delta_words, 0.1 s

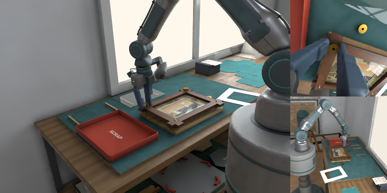R -16 483 1027, 5 100 4, 74 -6 67, 24. Base. Camera 557, -2 40 91, 100 6 0

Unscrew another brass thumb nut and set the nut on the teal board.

R up 6 ccw 2 close 10
